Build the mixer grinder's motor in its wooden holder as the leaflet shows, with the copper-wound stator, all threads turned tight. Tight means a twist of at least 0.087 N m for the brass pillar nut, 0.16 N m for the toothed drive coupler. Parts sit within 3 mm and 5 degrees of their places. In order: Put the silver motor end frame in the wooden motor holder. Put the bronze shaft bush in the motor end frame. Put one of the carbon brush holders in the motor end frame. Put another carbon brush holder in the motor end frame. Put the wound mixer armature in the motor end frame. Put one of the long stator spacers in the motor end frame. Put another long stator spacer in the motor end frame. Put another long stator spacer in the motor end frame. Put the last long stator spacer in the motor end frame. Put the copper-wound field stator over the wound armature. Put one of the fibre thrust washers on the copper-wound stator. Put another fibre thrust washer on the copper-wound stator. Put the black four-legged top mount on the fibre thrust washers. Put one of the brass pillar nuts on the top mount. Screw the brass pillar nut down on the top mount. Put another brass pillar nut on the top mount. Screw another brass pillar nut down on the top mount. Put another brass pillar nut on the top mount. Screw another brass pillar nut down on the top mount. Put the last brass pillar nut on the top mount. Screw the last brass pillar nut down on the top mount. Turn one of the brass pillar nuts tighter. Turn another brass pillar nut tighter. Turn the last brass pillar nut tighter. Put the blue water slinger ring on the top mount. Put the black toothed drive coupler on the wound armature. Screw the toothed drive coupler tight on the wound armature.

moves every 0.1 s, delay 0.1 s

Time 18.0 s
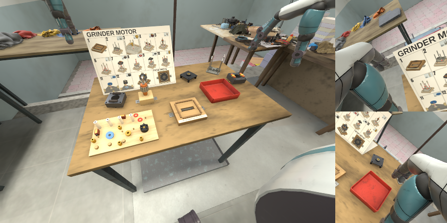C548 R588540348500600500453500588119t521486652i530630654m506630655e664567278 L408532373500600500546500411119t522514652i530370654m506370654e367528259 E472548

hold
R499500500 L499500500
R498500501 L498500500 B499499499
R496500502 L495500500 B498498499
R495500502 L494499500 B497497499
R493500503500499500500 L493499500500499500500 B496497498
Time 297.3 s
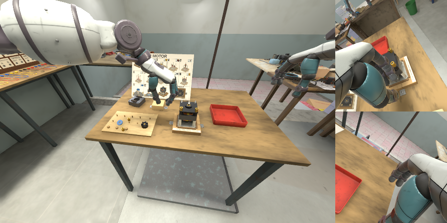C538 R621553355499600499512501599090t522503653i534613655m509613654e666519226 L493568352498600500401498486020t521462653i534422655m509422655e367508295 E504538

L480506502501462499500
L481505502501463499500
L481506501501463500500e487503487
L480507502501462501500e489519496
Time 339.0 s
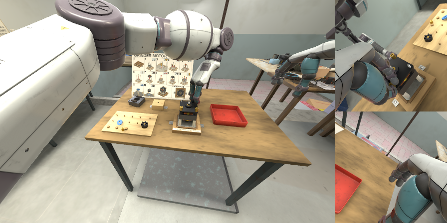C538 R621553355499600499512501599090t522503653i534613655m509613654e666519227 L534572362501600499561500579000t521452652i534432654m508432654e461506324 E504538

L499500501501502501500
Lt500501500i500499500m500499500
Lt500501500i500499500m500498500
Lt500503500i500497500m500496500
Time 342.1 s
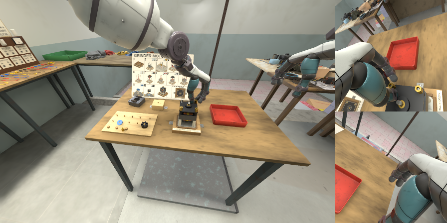C538 R621553354499600499512501599090t522503653i534613655m509613654e666519226 L533572360500600499413500451014t521459653i534424654m509424655e419468301 E504538

L500500499501481500500e498499499
L501500499501479500500e501498499
L501500499501477500500e506497499
L501500500500475501500e509497500
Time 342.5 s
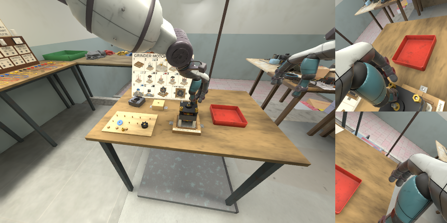C538 R621553355499600499512501599090t522503653i534613655m509613654e666519226 L533572360500600500432500427015t521460653i534424654m509424655e419468301 E504538

L501500500500475501500e511497501
L501500500501471501500e512502505
L501500500501462501500e514514514
L501500500500453501500t500498500i500501500m500502500e521522521
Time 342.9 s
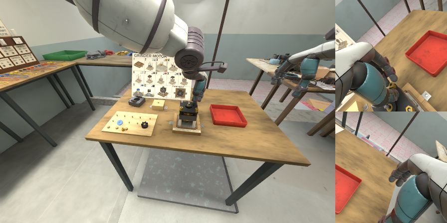C538 R621553355499600499512501599090t522503653i534613655m509613654e666519227 L533572360501600500470500405015t522460653i534424654m509424655e423470304 E504538

L502501501500448501500t500494500i500504500m500505500e534521522
L503501501500449501500m500505500e538528525
L503501499500466502500t500495500i500504500m500505500e525528521
L500501498500486503500t500495500i500504500m500505500e510520513
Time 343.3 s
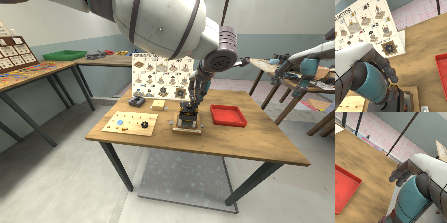C538 R621554355499600499512501599090t522503653i534613655m509613654e666519226 L534572360502600500535499406006t522455654i534428654m509428655e433481313 E504538

Lt500501499i500504500m500501499
Lt500501499i500505500m500500499
Lt500496499i499501500m500502499
L501501499500503500500t500492498i499502498m500504499e496505502
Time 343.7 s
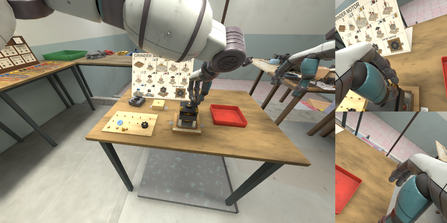C538 R621553355499600499512501599090t522503653i534613655m509613654e666519226 L534572360500600500537500407004t522455653i534430655m509430654e435483315 E504538

L500501499500521500500t500490498i499503498m499505499e468527510
L498501500500542500500t501493498
L496501501500552499500t501493498i499504499m499505498
L496501500500552499500t501492498i499504499
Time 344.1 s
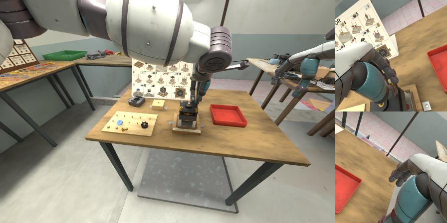C538 R621553355499600499512501599090t522503653i534613655m509613654e666519226 L534572360499600500488500401000t522452653i534430654m508433654e418494317 E504538

L497500501500547499500e451527496
L497501501500542499500i499506498
L498501501500539498500e473523498
L498501502499537498500
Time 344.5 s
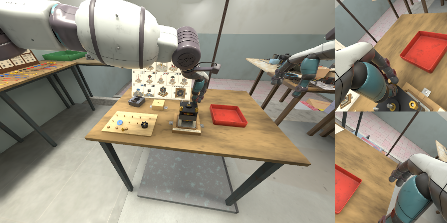C538 R621553354499600499512501599090t522503653i534613655m509613654e666519226 L533572360499600501437500422000t522450653i534430655m508433654e405501316 E504538

L498501502499536499500
L499501502499535499500
Re500500500 L499501502499535499500e498546511
L499501501499536500500
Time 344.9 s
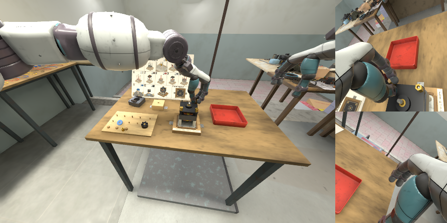C538 R621553355499600499512501599090t522503653i534613655m509613654e666519226 L532572361500600501405500470000t522450653i534430655m508433654e399518319 E504538

L499501501499536500500
L500501501499538500500
L500501501499542500500e531526514
L500501501499546500500
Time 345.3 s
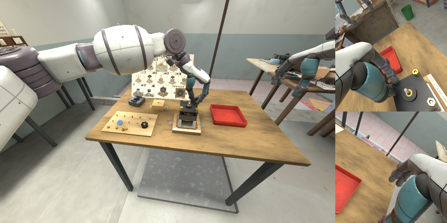C538 R621553354500600499512501599090t522503653i534613655m509613654e666519226 L532572361500600501403500526000t522450653i535430655m508433654e407532324 E504538

L501501501500550501500t500493498i498505499m500504499e551513515
L502501501500554501500
L502501501500556502500e565494511
L502501500500555502500e564488507
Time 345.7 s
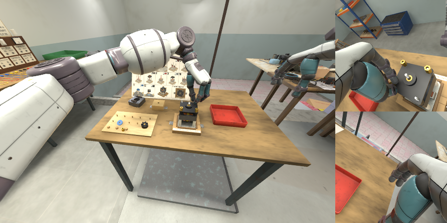C538 R621553354500600499512501599090t522503653i534613655m509613654e666519226 L533572362502600501449501586000t522450653i534430655m508434654e429535329 E504538

L502501500501551503500
L501501500501544503500e547489500
L502501499501540502500e538465496
Re500500500 L502501499501539502500e536439490
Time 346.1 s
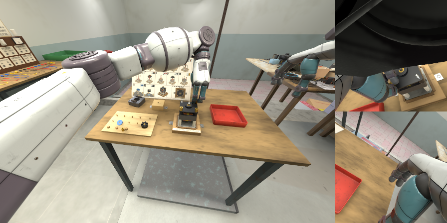C538 R621553354499600499512501599090t522503653i534613655m509613654e666519226 L534572362502600500514500599000t522451653i534430655m508435653e449528330 E504538

L501500499501541502500e536432484
L501500499501542502500e535442482
L501500499502543501500e528453483
L501500499502541501500e518468487
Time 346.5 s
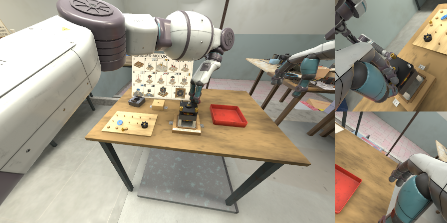C538 R621553355499600499512501599090t522503653i534613655m509613654e666519226 L534572362501600499568500573000t522451653i534430655m508435654e462504323 E504538

L500500499502528501500t500490497m501501499
hold
L499500500501502501500
hold
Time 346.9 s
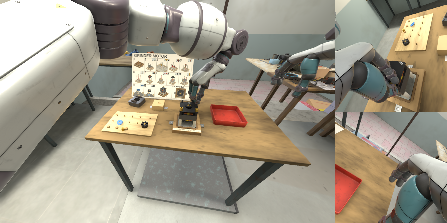C538 R621553354499600499512501599090t522503653i534613655m509613654e666519226 L535572361501600500584500554000t523451653i534430655m509435653e464501322 E504538

Lt499493497i499504498
Lt499497499i500502499m500501500
Lt500501500i499500500m500499500
Li500499500
Lt500501500m500498500
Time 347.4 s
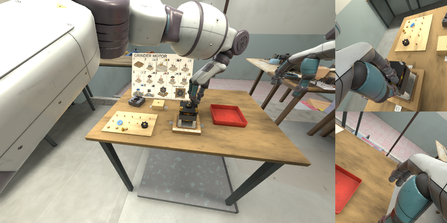C538 R621553355499600499512501599090t522503653i534613655m509613654e666519226 L535572361500600500584500554001t523453654i534428655m509435653e464501322 E504538

Li500499500m500498500
Lt500502500i500497500m500496500
Lt499507500i499494500m500491501
Lt498508499i500494499m500488501
Lt499505500i500498500m501488502
Lt499502500m501494501
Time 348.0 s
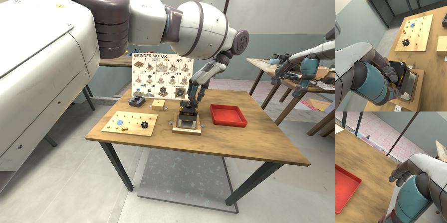C538 R621553355499600499512501599090t522503653i534613655m509613654e666519226 L534572362500600500584500554016t522460653i534422655m509425654e464500322 E504538

Li500502500m500500501
Lt499501500i500499500m500501500
L500494500t500502500m500501500e502493497
L499486500500498500500e503484493
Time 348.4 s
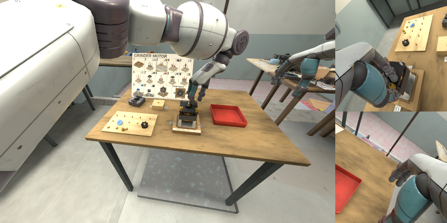C538 R621553354499600499512501599090t522503653i534613655m509613654e666519226 L534572362500600500584500554018t521461653i534423655m509422655e465500321 E504538

L495474499500488500500t500501500e500478491
L489468497500476500500e492479493
L479474495500468499500e471491501
L470488494499464499500e452507509
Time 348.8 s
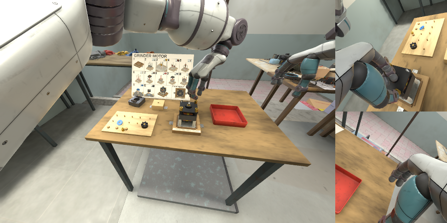C538 R621553355499600499512501599090t522503653i534613655m509613654e666519227 L531561361500600501569499572020t521462653i534422655m509422655e460492319 E504538

L466500495499463500500e443517511
L468505495499462500500e444513507
L472507494498462499500e442515504
L474507493498462499500e440514500
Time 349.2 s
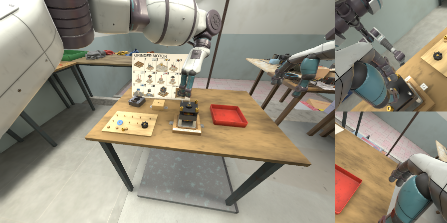C538 R621553354499600499512501599090t522503653i534613655m509613654e666519226 L519561358499600502522499598020t521462653i534422655m509422655e436497321 E504538

L474508493499462499500e437521499
L475507494499462499500e434530497
L475507495499462499500e434532493
L476507495499462499500e436526487
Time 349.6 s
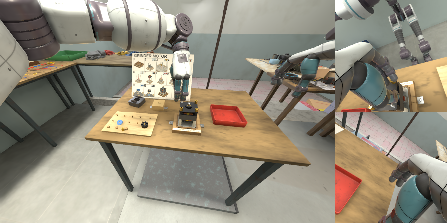C538 R621553355499600499512501599090t522503653i534613655m509613654e666519226 L510564356499600501474498597020t521462653i534422655m509422655e417504321 E504538

L477506494499462499500e440512480
L478505494499462498500e444502475
L478505494500462498500e446498471
L478505494500462499500e446507470
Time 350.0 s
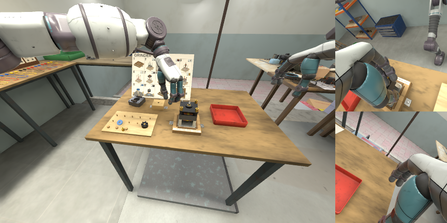C538 R621553354499600499512501599090t522503653i534613655m509613654e666519226 L499566354499600500423499563020t521462653i534422655m509422655e387508310 E504538

L478507494500463499500
L478507495500463498500
L479505494500462498500
L479505493500462499500e462500466
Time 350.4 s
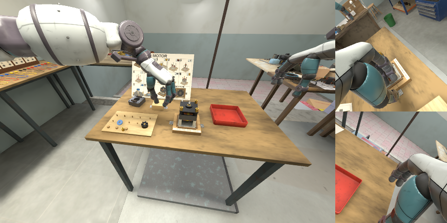C538 R621553354499600499512501599090t522503653i534613655m509613654e666519226 L490569351499600500401499514020t521462653i534422655m509422655e369509297 E504538

L479505494501462499500e467505469
L479506495501463499500e472501470
L480506494501463499500e477494471
L481505494501464500500e481499477
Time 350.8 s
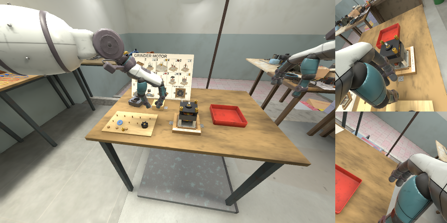C538 R621553354499600499512501599090t522503653i534613655m509613654e666519226 L481572349500600500408500460020t521462653i534422655m509422655e357508284 E504538

L480505494500464500500e482515484
L479506494500463500500e484526490
L477507495501462500500e490519493
L477507495501462501500e495511497
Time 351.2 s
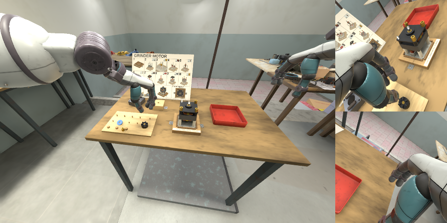C538 R621553354499600499512501599090t522503653i534613655m509613654e666519226 L473574347501600499441500419020t521462653i534422655m509422655e350516279 E504538

L477506495501462501500e498509501
L477507494500462501500
L476507494500462501500
L475508494500462502500
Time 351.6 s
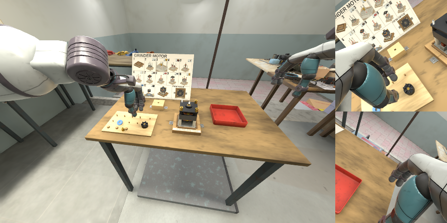C538 R621553354499600499512501599090t522503653i534613655m509613654e666519226 L463577344501600500493500400020t521462653i534422655m509422655e350518280 E504538

L473508494500462502500e509495511
L471509494500462502500e508494510
L471515493500464502500e509499511
L474523494500466502500e510500513
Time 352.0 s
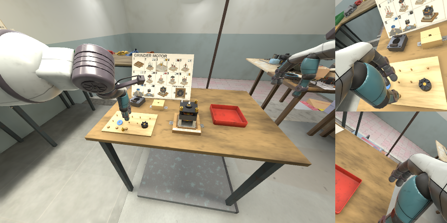C538 R621553354499600499512501599090t522503653i534613655m509613654e666519226 L451580342502600500546500411020t521462653i534422655m509422655e353517283 E504538

L482524496500474502500e511498513
L492520498499484502500e511500513
L498513499499492502500e508500510
hold
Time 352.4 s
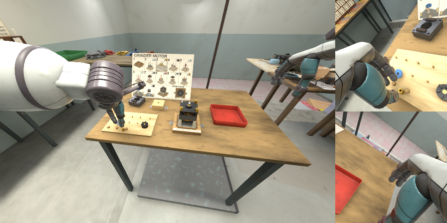C538 R621553354499600499512501599090t522503653i534613655m509613654e666519226 L445589340501600500572500430020t521462653i534422655m509422655e356518287 E504538

hold
L500500500500500500500
hold
L501504501
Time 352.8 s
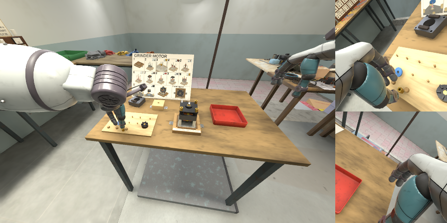C538 R621553355499600499512501599090t522503653i534613655m509613654e666519226 L445590340500600500573500431020t521462653i534422655m509422655e356518288 E504538

L501509502
L502516502
L502520502
L501518501
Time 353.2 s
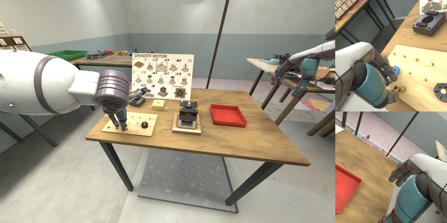C538 R621553355499600499512501599090t522503653i534613655m509613654e666519226 L446596341500600500572500431020t521462653i534422655m509422655e358521290 E504538

L500513501
L500507500
hold
hold
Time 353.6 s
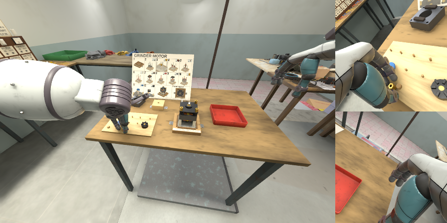C538 R621553355499600499512501599090t522503653i534613655m509613654e666519226 L446600341500600500572500431020t521462653i534422655m509422655e358522290 E504538

Lt500497500i500504500m500503500
Lt500494500i500506500m500505500
Li500507500m500505500
Lt500495500i500507500m500506500
Lt500495500i500507500m500505500
